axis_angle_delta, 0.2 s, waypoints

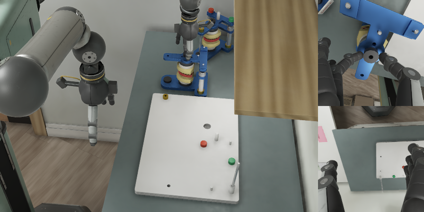R 351 -134 379, 0 0 -100, 0 100 0, 126, tips 0 -75 145, 23 74 147, 0 74 147, -23 74 147. L 570 449 172, -1 0 -100, 23 -97 0, 28, tips 0 24 145, 23 -79 145, 0 -22 146, -23 -77 145. Base. Camera 585 -939 1223, -6 72 -70, 100 9 0

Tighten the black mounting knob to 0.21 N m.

right position: 0.0 0.0 0.0; rotation: 0.48 -0.88 0.02 0.1
left position: -0.1 0.0 0.1; rotation: 0.01 -0.02 1.00 25.5; gripper: 3.4; thumb: 0.0 0.4 0.0; index: 0.0 -0.5 -0.3; middle: 0.0 -0.4 0.0; ring: 0.0 -0.5 -0.2
base: 0.0 0.0 0.0
